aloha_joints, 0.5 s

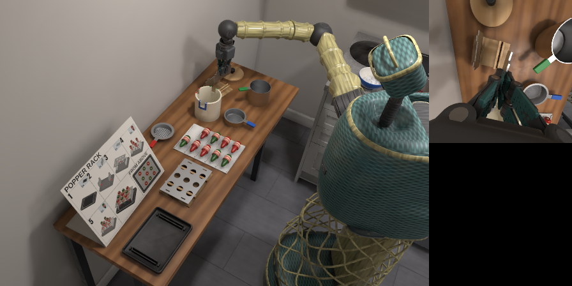R joints 148 90 40 107 -88 -98 -28, 573 -653 173, 1 0 -100, -70 71 -1, 2. Torso joints 651. Base. Camera 717 1006 1464, -6 -67 -74, -100 1 6
[2.586, 1.572, 0.704, 1.871, -1.544, -1.708, -0.482, 0.02, 0.651, 0.000, 0.000, 0.000]

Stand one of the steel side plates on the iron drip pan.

[2.526, 1.345, 0.680, 1.951, -1.396, -1.550, -0.100, 0.00, 0.651, 0.000, 0.000, 0.000]
